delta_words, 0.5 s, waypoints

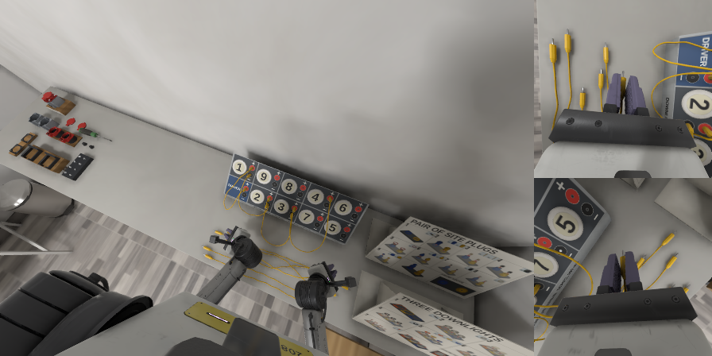R 235 768 -73, 60 74 30, 40 4 -91, 11. L -153 798 59, -52 75 41, 48 -14 87, 11. Base. Head 20 69. Camera 913, 0 93 36, 100 0 0

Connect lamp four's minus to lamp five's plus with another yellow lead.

R right 98 up 78 away 89 tipnear 4 ccw 15 tipleft 20 close 11 L right 147 up 70 away 24 tipnear 1 cw 8 tipright 25 close 11 B500500500 E501500
